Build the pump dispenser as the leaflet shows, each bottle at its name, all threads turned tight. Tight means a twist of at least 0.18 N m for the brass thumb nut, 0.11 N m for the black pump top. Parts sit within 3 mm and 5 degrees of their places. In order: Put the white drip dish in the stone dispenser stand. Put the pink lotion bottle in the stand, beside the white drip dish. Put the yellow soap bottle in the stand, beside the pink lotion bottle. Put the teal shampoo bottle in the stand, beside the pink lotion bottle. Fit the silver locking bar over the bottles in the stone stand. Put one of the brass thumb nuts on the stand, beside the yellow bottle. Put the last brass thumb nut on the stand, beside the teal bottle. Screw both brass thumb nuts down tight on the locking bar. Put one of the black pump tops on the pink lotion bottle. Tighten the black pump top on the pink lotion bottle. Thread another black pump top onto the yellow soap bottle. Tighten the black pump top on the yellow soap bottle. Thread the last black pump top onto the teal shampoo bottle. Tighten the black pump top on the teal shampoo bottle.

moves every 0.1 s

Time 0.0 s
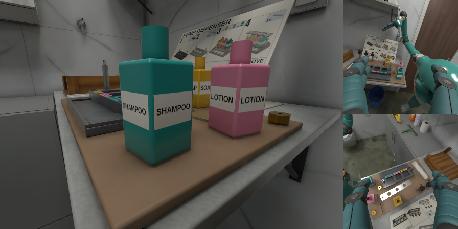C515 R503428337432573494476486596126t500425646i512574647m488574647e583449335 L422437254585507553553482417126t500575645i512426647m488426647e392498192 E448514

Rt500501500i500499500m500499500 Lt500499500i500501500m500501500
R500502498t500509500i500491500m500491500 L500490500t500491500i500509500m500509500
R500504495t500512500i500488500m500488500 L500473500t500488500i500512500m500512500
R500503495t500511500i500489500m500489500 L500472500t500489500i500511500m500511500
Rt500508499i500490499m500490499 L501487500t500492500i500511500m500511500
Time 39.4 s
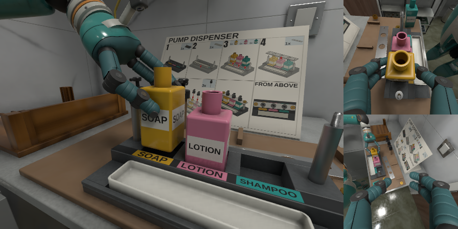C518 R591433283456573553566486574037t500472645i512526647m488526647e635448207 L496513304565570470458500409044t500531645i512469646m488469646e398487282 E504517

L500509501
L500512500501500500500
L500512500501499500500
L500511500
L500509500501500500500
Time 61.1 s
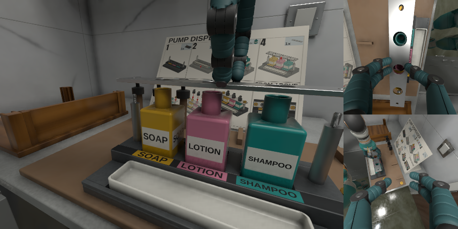C518 R591433283456573553566486574037t500472645i512526647m488526647e635448207 L515503295502600502457502410025t500516645i512473647m488473647e440454293 E504517

hold
L500503499501500499500
L500506498
L499507499501499499500
L499507500501499498500
L500506500
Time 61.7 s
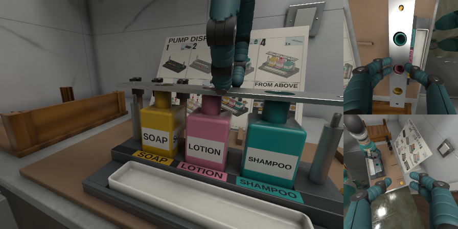C518 R591433283456572553566486574037t500472645i512526647m488526647e635448207 L515505295504600504458505410025t500516645i512473647m488473647e439456293 E504517

hold
hold
hold
L500497500
L500489501
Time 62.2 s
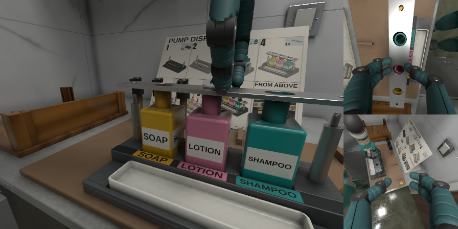C518 R591434284456573553566486574037t500472645i512526647m488526647e635448207 L515504295504600503458505409025t500516645i512473647m488473647e439455293 E504517

L500491501
L500499500
L500503500
L500501500
hold
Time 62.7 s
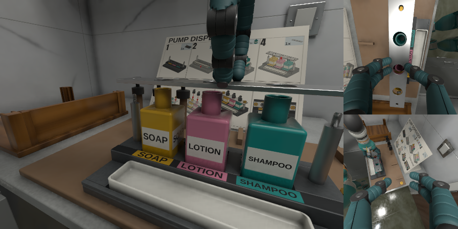C518 R591433283456573553566486574037t500472645i512526647m488526647e635448207 L515503295504600503458505409025t500516645i512473647m488473647e439455293 E504517

hold
L499503500
L499506500
L499508500501500499500
L500507499
L499506499
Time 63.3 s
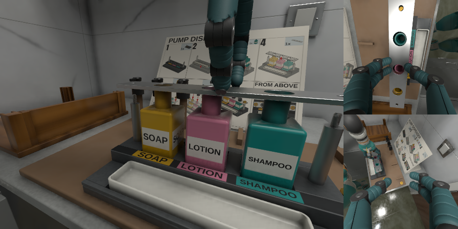C518 R591433283456573553566486574037t500472645i512526647m488526647e635448207 L515505295506600505458507410025t500515645i512473647m488473647e438456293 E504517

L500506500
hold
hold
L500497500
L500490500
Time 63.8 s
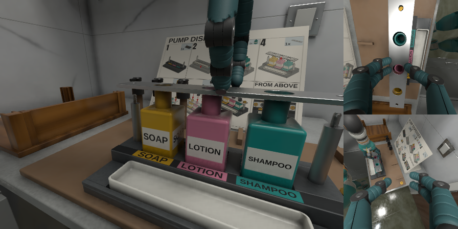C518 R591434283456573553566486574037t500472645i512526647m488526647e635448207 L515505295505600504458506410025t500515644i512473647m488473647e438456293 E504517

L500491500
L500499500
L500503500
hold
hold
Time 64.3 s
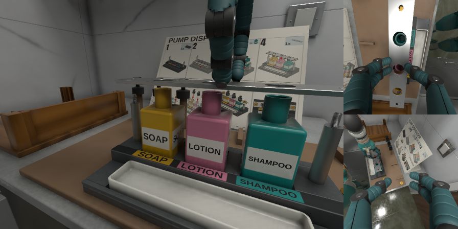C518 R591433283456573553566486574037t500472645i512526647m488526647e635448207 L515503295505600504458506410025t500515645i512473647m488473647e438455293 E504517

hold
L499502499499500500500
L499504499
hold
hold
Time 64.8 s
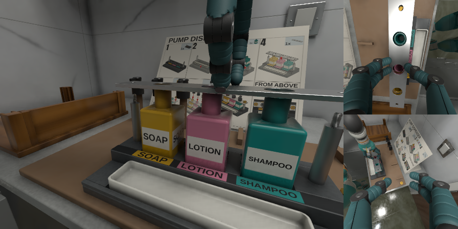C518 R591433283456573553566486574037t500472645i512526647m488526647e635448207 L514504295505600503458505409025t500515645i512473647m488473647e438456293 E504517

hold
L500501499
L500503499
L500504499
L500504500
L500504500
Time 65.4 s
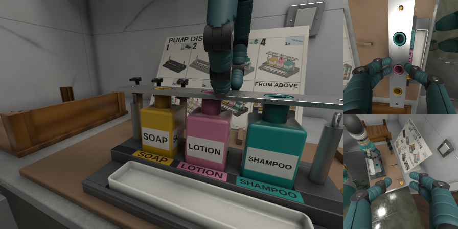C518 R591433283456573553566486574037t500472645i512526647m488526647e635448207 L515506294505600503458505409025t500515645i512473647m488473647e438457293 E504517

L500503500
hold
hold
L500500500
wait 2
L500501500
L500502500501501500500
L500504500
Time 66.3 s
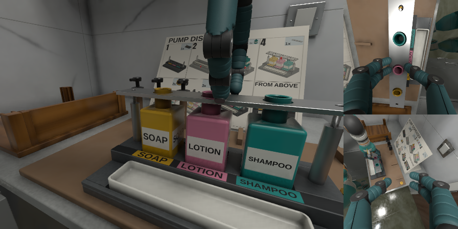C518 R591433283456573553566486574037t500472645i512526647m488526647e635448207 L515507294505600504457506410025t500515645i512473647m488473647e438457293 E504517

L500505500
L500507500
L500507500
L500506500
L500505500
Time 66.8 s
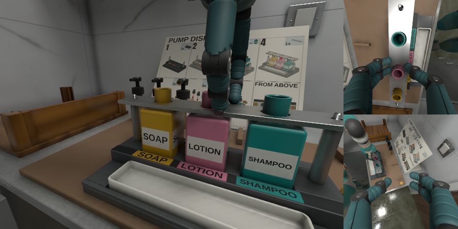C518 R591433283456573553566486574037t500472645i512526647m488526647e635448207 L515510294505600504457506410025t500515645i512473647m488473647e437459294 E504517

hold
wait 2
Lt500478489i500520493m500521493
Lt500492496i500512496m500512496
Lt500509500i500502499m500502499
Lt500514501i500498499m500498499
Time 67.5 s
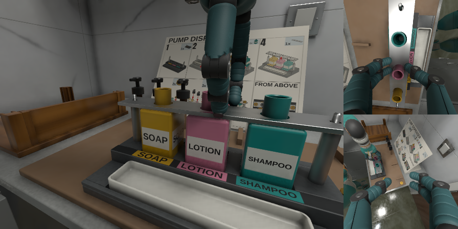C518 R591434283456573553566486574037t500472645i512526647m488526647e635448207 L515511295505600504457506410026t500517644i512474647m488474647e437459294 E504517

Lt500516501
Lt500514501i500496500m500496500
Lt500506500i500498500
Lt500500501
L500495500t500497500
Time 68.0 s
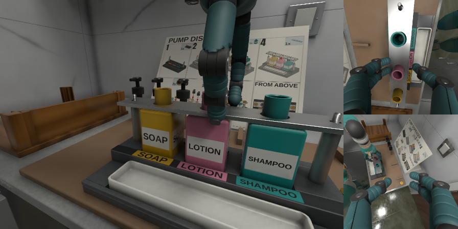C518 R591433283456573553566486574037t500472645i512526647m488526647e635448207 L515511294505600504457506410045t500533645i512471646m488471646e437460294 E504517

L500485500
L503479500500491500500m500500501
L508481498499475500500
L513486496499463500500m500501500
L517491495499457501500
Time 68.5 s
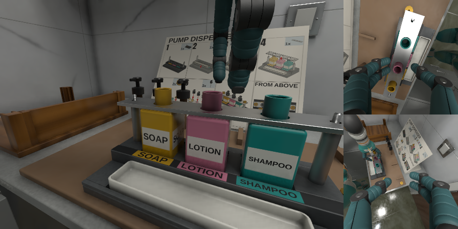C518 R591433283456573553566486574037t500472645i512526647m488526647e635448207 L518503294504600505488505401042t500530645i512471646m488470647e442454293 E504517

L520495495499455501500e525486495
L521497495499454500500e524487495
L521498495499454499500
L520500495499454500500
L520499495499454500500
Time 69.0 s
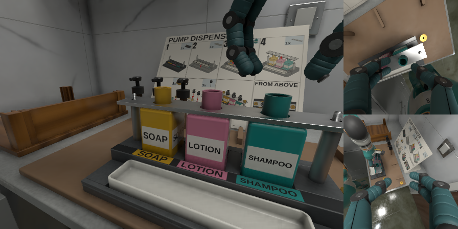C518 R591433283456573553566486574037t500472645i512526647m488526647e635448207 L528501291499600503567503426042t500530645i512471646m488471646e455447290 E504517

L520500494499453499500
L520501494500453499500
L520502495500454499500
L520502495499454499500
L520502495499454499500
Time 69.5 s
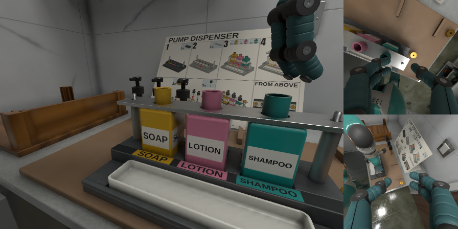C518 R591433283456573553566486574037t500472645i512526647m488526647e635448207 L539501288498600499600502504042t500530645i512471646m488471646e466445286 E504517

L519503495500454499500
L519505495500453499500e516493490
L519507495500453499500
L518508495501454499500
L513519496501462499500
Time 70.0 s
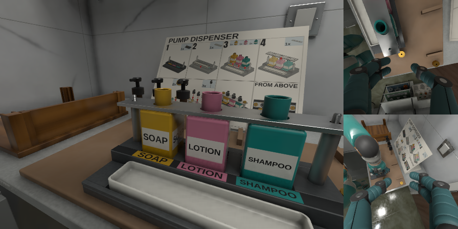C518 R591434283456573553566486574037t500472645i512526647m488526647e635448207 L550505285500600498561501579042t500530645i512471646m488471646e476443281 E504517

L507534498501477499500
L501543500500490499500
L500540500
L500528500
L500513500500500500500
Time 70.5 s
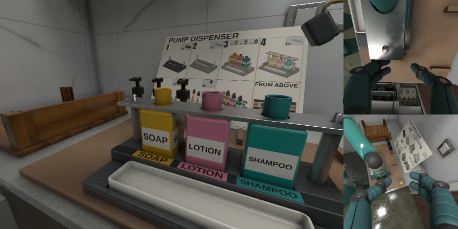C518 R591434283456573553566486574037t500472645i512526647m488526647e635448207 L552523284501600499543501590042t500530645i512471646m488471646e478451283 E504517

hold
hold
hold
L500508499500501500500t500498500i500501500m500501500
L500516499t500494499i500505499m500505499
L500519499500501500500t500498500i500502500m500502500
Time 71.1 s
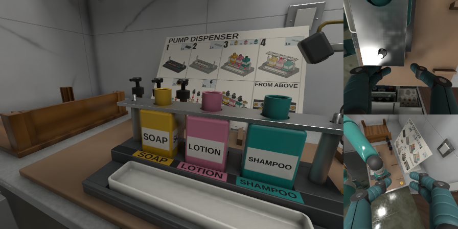C518 R591434283456573553566486574037t500472645i512526647m488526647e635448207 L552527284501600498543501590039t500528645i512472646m488472646e478453283 E504517

L500518500501501500500t500493499i500506499m500506499
L500516500t500502501i500500501m500499501
L500513499500501500500
L499508500
Li500499500
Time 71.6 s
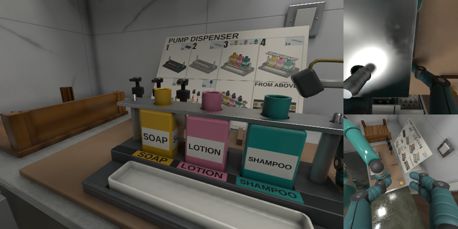C518 R591434283456573553566486574037t500472645i512526647m488526647e635448207 L552535284501600499545501589037t500528646i512474647m488474647e479457284 E504517

L500500500
hold
Lt500495500i500505500m500505500
Lt500489500m500506500
Lt500494500i500505500
Lt500494500i500505500m500506500
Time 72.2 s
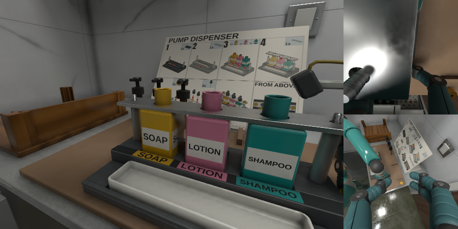C518 R591434283456573553566486574037t500472645i512526647m488526647e635448207 L552535284501600499545501590026t500521646i512478647m488478647e479457284 E504517

Lt500499500i500505500m500505500
Lt500497499i500501499m500502499
Lt500492497i500504498m500505498
Lt500487495i500507497m500508497
L500499500t500487495i500508498m500509497
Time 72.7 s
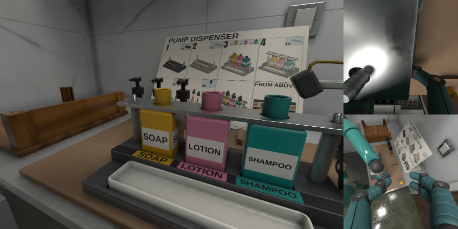C518 R591434283456573553566486574037t500472645i512526647m488526647e635448207 L552535284501600499545501589020t500518645i512481646m488481647e479457284 E504517

L500496500i500508497m500510496
L500491500t500488495i500509497m500512496
L500481500
L500469500
L500458500
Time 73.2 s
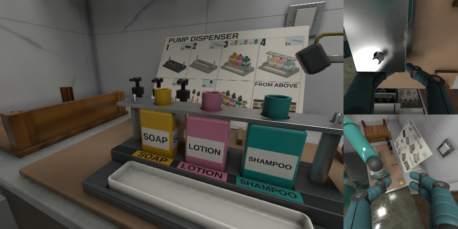C518 R591434283456573553566486574037t500472645i512526647m488526647e635448207 L552529284501600499545500589019t500517645i512482646m488481646e478453283 E504517

L499452501
L496450502500495500500
L490454504500487500500
L475468509500473500500
L461481515499461500500
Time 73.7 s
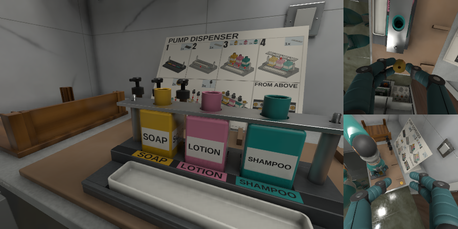C518 R591434283456572553566486574037t500472645i512526647m488526647e635448207 L546503286501600500525500597019t500517645i512482646m488481646e471439282 E504517

L454489518499456500500
L453492518499455500500
L453494517499455501500
L453495517500455501500e460483497
L454496517500455500500e460483494
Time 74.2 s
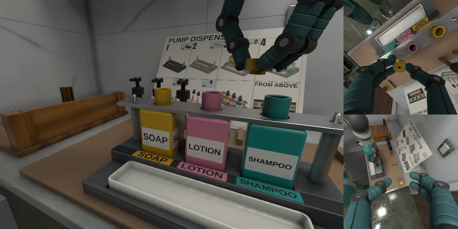C518 R591434283456573553566486574037t500472645i512526647m488526647e635448207 L521499295501600499444501583019t500517645i512482646m488481646e447430284 E504517

L453498518499455500500
L453500518499455501500
L453501518500456501500
L454505517500456500500
L456509516500457500500
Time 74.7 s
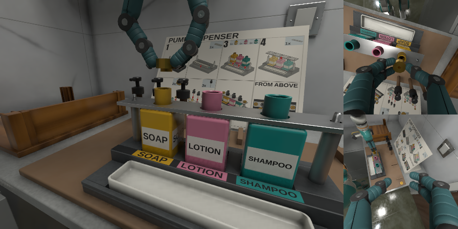C518 R591433283456572553566486574037t500472645i512526647m488526647e635448207 L495499305501600499401501514019t500517645i512482646m488481646e427425279 E504517

L467513512500464500500
L479516507500474501500e497490492
L490511504500485501500e506485491
Le505491495
L500501500
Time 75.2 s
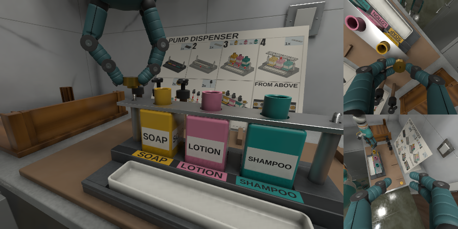C518 R591434283456573553566486574037t500472645i512526647m488526647e635448207 L485505309501600500404501472019t500517645i512482646m488481646e423422276 E504517

hold
hold
L501502500
L501504499
L500506500
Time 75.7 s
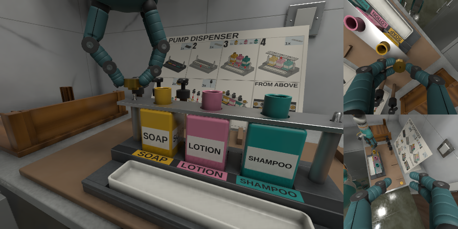C518 R591433283456573553566486574037t500472645i512526647m488526647e635448207 L485506309501600500404501472019t500517645i512482646m488481646e423422276 E504517

L500506500499500499500
L500506500
L500505500
L500504500
L500502500
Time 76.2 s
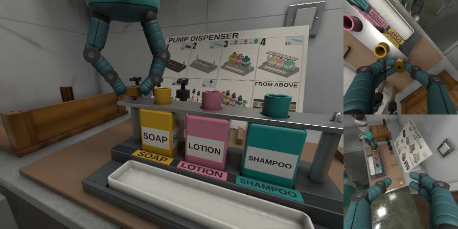C518 R591433283456573553566486574037t500472645i512526647m488526647e635448207 L485509309502600499404501472019t500517645i512482646m488481646e423423277 E504517

hold
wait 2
R501501501
R502504503499500500500
R503507505
R503510507499500499500
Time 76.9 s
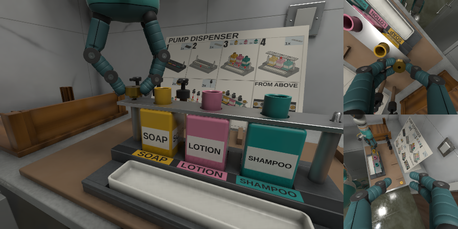C518 R592435285456573552566486574037t500472645i512526647m488526647e635448208 L485509309502600499404501472019t500517645i512482646m488481646e423423277 E504517

R504513509498500499500
R505516510498500499500e502505505
R506519512498500499500e503509507
R505522513497500498500e502508507
R505526514496500497500e502508508
